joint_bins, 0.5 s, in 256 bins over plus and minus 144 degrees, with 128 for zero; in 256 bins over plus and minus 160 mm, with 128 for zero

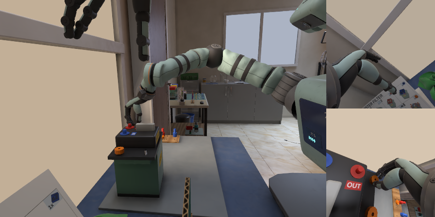R joints 123 54 -106 87 104 -82 109, 642 -176 204, -1 0 -100, 91 -42 -1, 15, tips 12 26 105, 20 54 106, 6 53 106. L joints 144 86 -93 108 -120 84 -149, 537 240 445, 34 0 -94, -94 0 -34, 81, tips 13 10 103, 18 -89 104, 3 -90 105. Torso joints 180. Base. Camera 426 501 413, 15 -96 -22, -99 -15 -4

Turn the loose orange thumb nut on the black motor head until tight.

115 136 144 127 135 146 66 47 128 128 128 128 128 128 128 128 128 128 128 128 128 128 128 128 255 128 128 128 128 128 128 128 128 128 128 128 128 128
